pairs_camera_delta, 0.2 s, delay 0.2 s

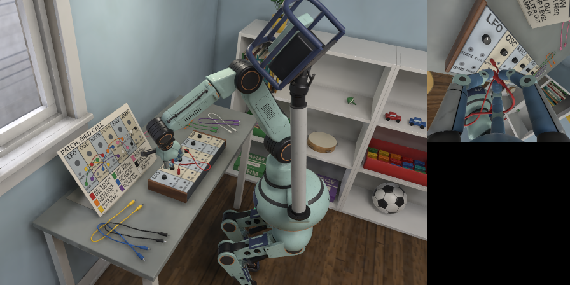R -168 69 1411, 6 43 90, 24 -88 40, 12, tips 0 -19 148, 10 2 146, -12 3 147. Base. Camera 1787, 7 -81 -58

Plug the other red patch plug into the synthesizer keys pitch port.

position x=+44 y=-30 z=+86 rotation rx=+14.4 ry=-5.6 rz=-7.0 grip=-12 thumb thumb_x=+0 thumb_y=+2 thumb_z=-1 index index_x=-16 index_y=-4 index_z=-8 middle middle_x=+16 middle_y=-4 middle_z=-8
